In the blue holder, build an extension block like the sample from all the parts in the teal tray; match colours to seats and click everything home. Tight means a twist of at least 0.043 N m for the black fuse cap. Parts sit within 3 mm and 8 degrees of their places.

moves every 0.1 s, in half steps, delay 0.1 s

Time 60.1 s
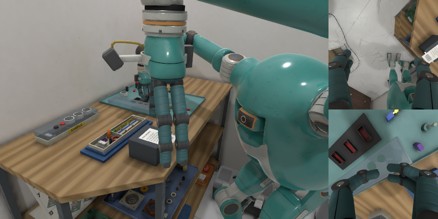C525 R480600498499600503544503410014t500484630i512515631m488515631e541532539 L500544324500600500479500598126t500575645i512426647m488426647e566506298

R531498606500550500500
R531500606498550499500e564498519
R532498604498550499500
R532498604500550500500
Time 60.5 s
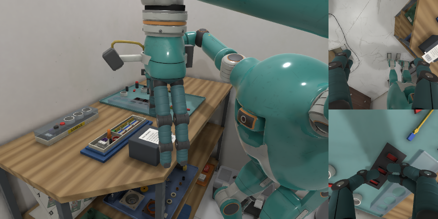C525 R487599521500600502508502400014t500484630i512515631m488515631e556530544 L500544324500600500479500598126t500575645i512426647m488426647e566506298

R533498607500550500500
R532500604499550502500
R531500601500544500500
R529500593500536500500
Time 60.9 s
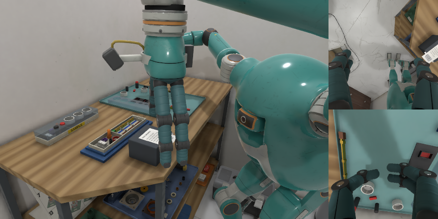C525 R494599544500600500470500404014t500484630i512515631m488515631e567529546 L500544324500600500479500598126t500575645i512426647m488426647e566506298

R525504578500524500500e519504503
R520512562502514501500
R511520539
R506526519
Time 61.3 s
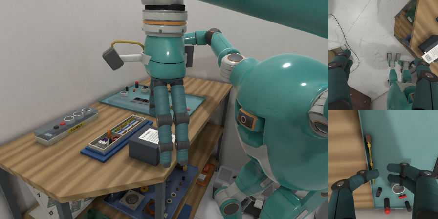C525 R500601562500600500452500413014t500484630i512515631m488515631e571529547 L500544324500600500479500598126t500575645i512426647m488426647e566506298

R502518505500500500500
hold
hold
hold
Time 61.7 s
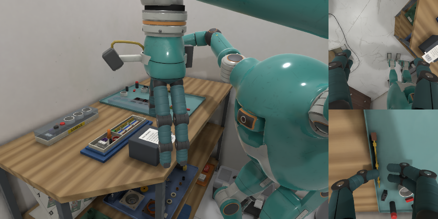C525 R501604563500600500451500413014t500484630i512515631m488515631e571529547 L500544324500600500479500598126t500575645i512426647m488426647e566506298

R501512503500498500500
R503526504
R503530504
R500526500
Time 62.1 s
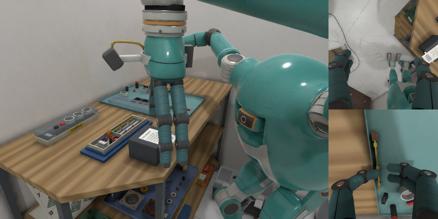C525 R501608564500600500452500412014t500484630i512515631m488515631e570529547 L500544324500600500479500598126t500575645i512426647m488426647e566506298

R500518500
R500512500
R500508500
R500506500
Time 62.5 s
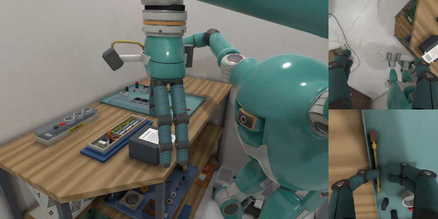C525 R501611564500600500452500412014t500484630i512515631m488515631e569530547 L500544324500600500479500598126t500575645i512426647m488426647e566506298

hold
R499504497t500499500
R496504491
R492504485
R489504481
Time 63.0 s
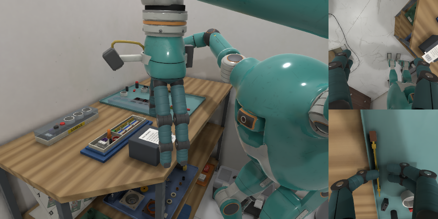C525 R500611563500600500452500412014t500484629i512515631m488515631e569530547 L500544324500600500479500598126t500575645i512426647m488426647e566506298

R490504479t500500501
R494504486
R496500494i500499499
R500488500t500501501i500500499m500499500
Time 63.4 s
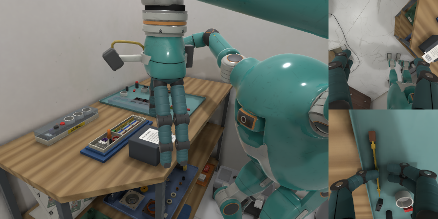C525 R499611560500600500452500412014t500483629i512515631m488515631e568530546 L500544324500600500479500598126t500575645i512426647m488426647e566506298

R502478505
R507480513
R510488516
R507496513
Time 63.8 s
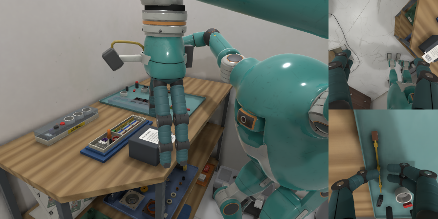C525 R499608561500600500452500412013t500484630i512514630m488514630e569529546 L500544324500600500479500598126t500575645i512426647m488426647e566506298

hold
hold
hold
R500504500500498500500
R499508502500496500500
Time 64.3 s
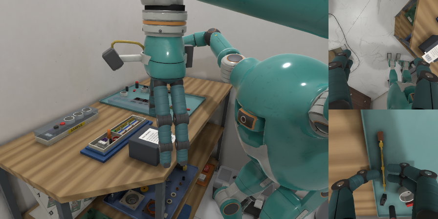C525 R500608563500600500452500412013t500484630i512515630m488514630e570529546 L500544324500600500479500598126t500575645i512426647m488426647e566506298

R499514502
R500518500
R502516501
R500512500
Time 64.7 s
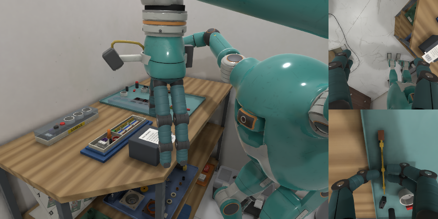C525 R500610563500600500454500411013t500484630i512515630m488514630e569529546 L500544324500600500479500598126t500575645i512426647m488426647e566506298

R500506500
hold
Rt500504500i500496500m500496500
Rt500505500m500495500
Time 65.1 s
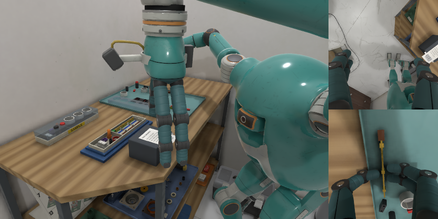C525 R500612563500600500454500411013t500484630i512515630m488514630e568529546 L500544324500600500479500598126t500575645i512426647m488426647e566506298

Ri500496500m500495500
Rt500504500i500496500m500495500
Rt500504500i500496500m500495500
Ri500496500m500495500
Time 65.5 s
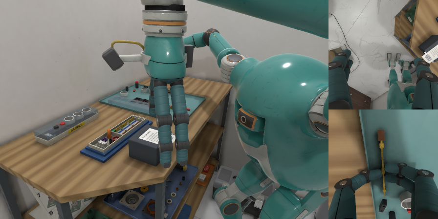C525 R500612563500600500454500411003t500489630i512510630m488509631e569529546 L500544324500600500479500598126t500575645i512426647m488426647e566506298

Rt500499500i500495501m500500499
R500502500t500501498i500499499m500498498
Rt500503497i500499499m500497498
Rt500505497m500497499
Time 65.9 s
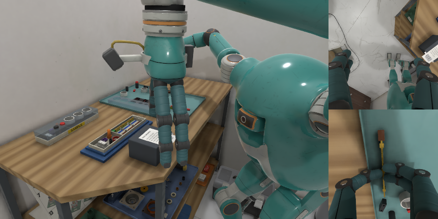C525 R500612563500600500454500411000t500490630i512507631m488507630e569529546 L500544324500600500479500598126t500575645i512426647m488426647e566506298

Rt500504498i500499499
R500498500
R500486500t500505498i500498499m500496499
R499468497t500505497i500497498m500495498e510504503
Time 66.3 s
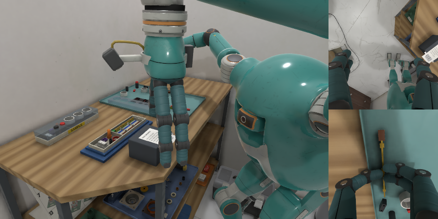C525 R500611563500600500454500411000t500491629i512508630m488507630e569529546 L500544324500600500479500598126t500575645i512426647m488426647e566506298

R496452487
R491448469500504500500t500506497i500496498m500494497
R483462437503512499500
R476482411502522501500t500507496i500495497m500493496
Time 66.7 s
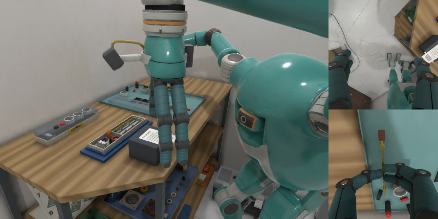C525 R499602558500600500452500413000t500491630i512508630m488507631e571529547 L500544324500600500479500598126t500575645i512426647m488426647e566506298

R474494406500528500500
R476496411500534500500t500508495i500494497m500492495
R478496417500536500500
R478496417499536502500t500509494i500493496m500491494
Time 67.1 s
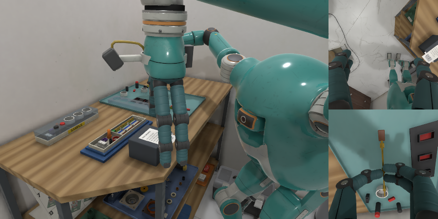C525 R493600537500600502431501427000t500491630i512507631m488507631e565528546 L500544324500600500479501598126t500575645i512426647m488426647e566506298

R478498417499536502500
R478498415500536500500t500510493i500492495m500490494
R478496415500538500500
R478496417500538500500t500511492m500489493
